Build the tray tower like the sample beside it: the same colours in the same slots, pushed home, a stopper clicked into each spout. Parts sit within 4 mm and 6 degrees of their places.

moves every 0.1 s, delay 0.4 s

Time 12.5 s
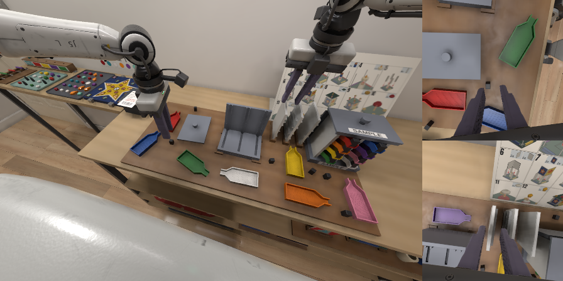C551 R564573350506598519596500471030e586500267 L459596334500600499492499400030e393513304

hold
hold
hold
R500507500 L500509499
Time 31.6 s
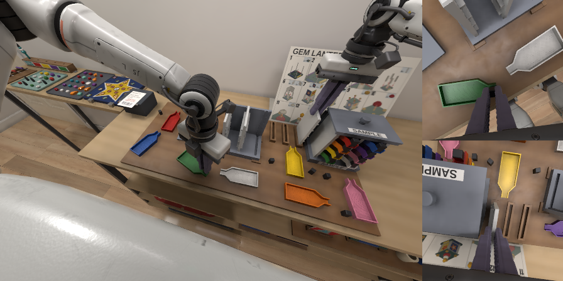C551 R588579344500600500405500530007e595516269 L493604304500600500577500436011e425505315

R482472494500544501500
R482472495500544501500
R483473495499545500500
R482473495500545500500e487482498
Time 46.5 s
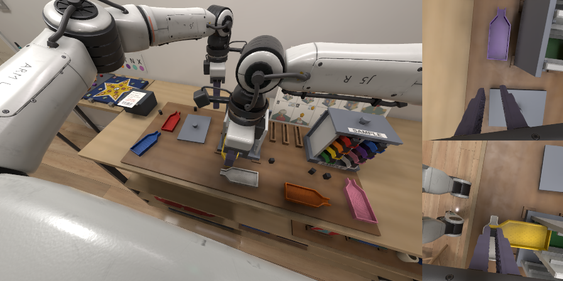C551 R510590304493600501527501596011e585518275 L503591370500600500498500400030e447519320

R503501510
hold
hold
R500500501500500500519
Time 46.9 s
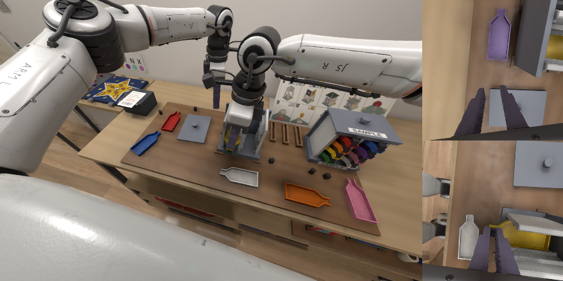C551 R514590319493600501530501595011e582521277 L503591370500600500498500400030e447519320

hold
hold
hold
hold
hold
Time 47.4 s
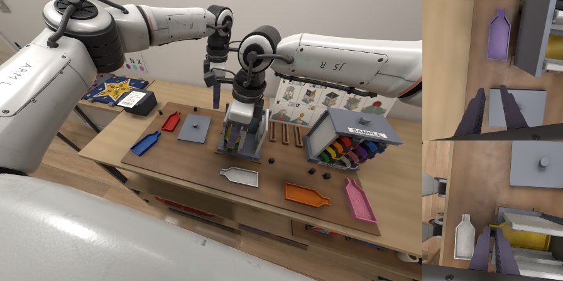C551 R514590320493600501530501595011e581521278 L503591370500600500498500400030e447519320

R500498498
R498488494
R497479488500498500500 L501498500
R497483475500490499500 L509488497500502500500
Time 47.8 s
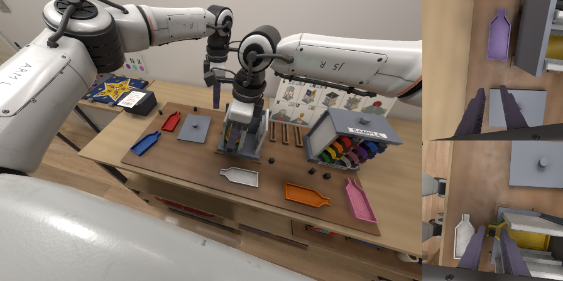C551 R514590320493600501530501595030e581521277 L503591370500600500498500400030e447519320

R502493465500482497500 L520477493500503500500
R523501468499476496500 L529466488500504500500
R544504477499473497500e536501481 L535461484500505500500
R556505483500470497500 L539465476500505501500
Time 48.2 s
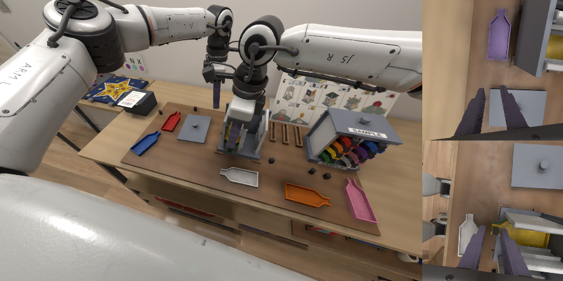C551 R514586318493600501529501596030e582519277 L503591370500600500498500400030e447519320

R559505485500468496500 L540472468500504501500
R558505485501467495500 L537483461e516485488
R558505486501467495500 L535493455e510485490
R558505486502468496500 L534498453e510490491
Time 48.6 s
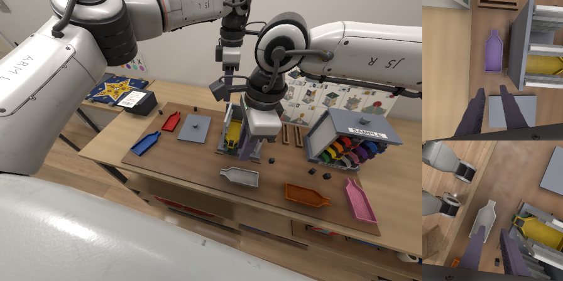C551 R523585305498600500495500600030e592517271 L515577365500600500492500400030e458514317

R558506486502468496500 L534499452
R557505486503467496500 L535501452
R556504487503467497500 L534506454500500499500
R554504488503468497500 L525522465500501499500
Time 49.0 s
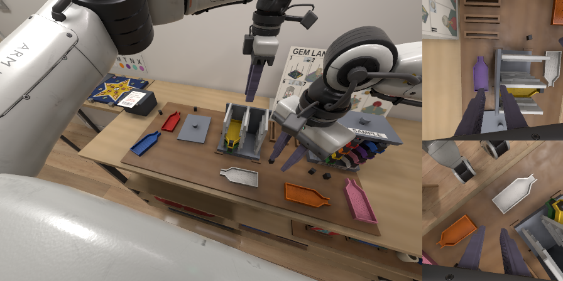C551 R548587298503600502448500586030e610520257 L531569348499600500488500401030e467508312

R549505488503471497500 L516538476
R538503491503477498500 L509549482499498500500
R526502494502484499500 L505553482499494500500
R513501497501492499500 L503552484500493500500
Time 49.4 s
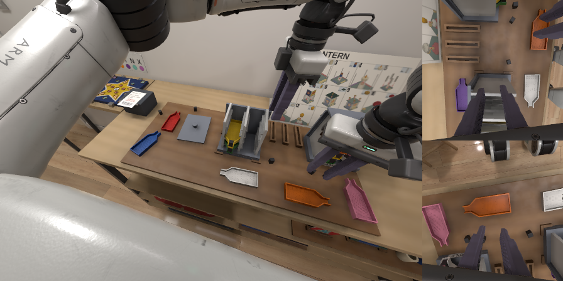C551 R573589292505599510414499551030e625526234 L546570328499600500489500401030e474506307

L502548487500494499500e504517503
R500500500 L502540492500496499500e504514501
Re499496502 L500531497
L500517500
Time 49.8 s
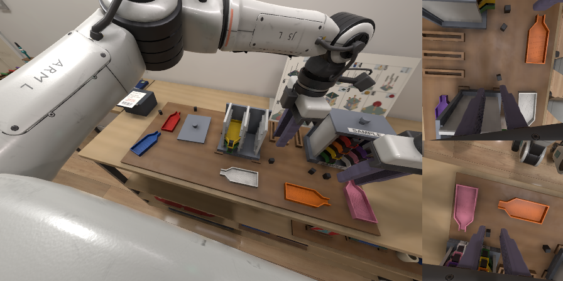C551 R590591287502599516402499518030e629530214 L551590318499600500492500400030e478513308

hold
R500500500
hold
hold
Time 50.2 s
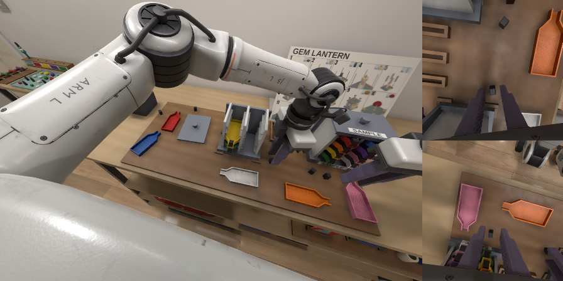C551 R591591287503599516401500516030e630530213 L552608314500600500498500400030e480520309

hold
L500501500
hold
L500501499
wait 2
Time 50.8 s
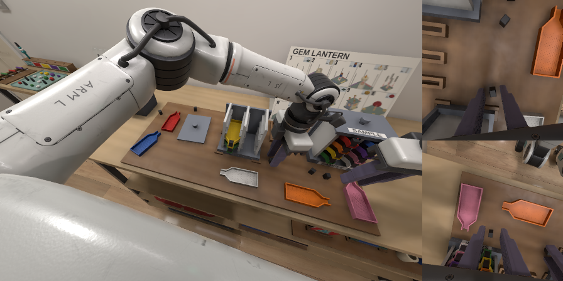C551 R592591287503599516401500516030e630529213 L552609314500600500498500400030e480521309

hold
L500500500500500500470
hold
hold
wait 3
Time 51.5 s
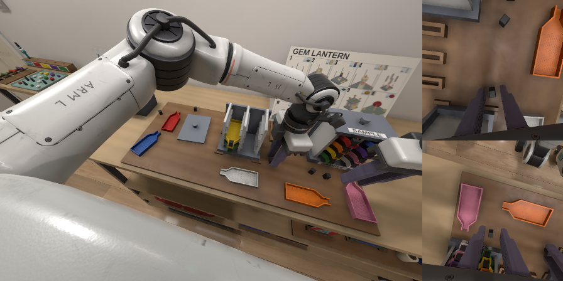C551 R592591287503599516401500516030e630529213 L552609314500600500498500400030e480521309

L500492500500502500500
L500479500500505500500
L496474499500515500500
L488480496500530500500
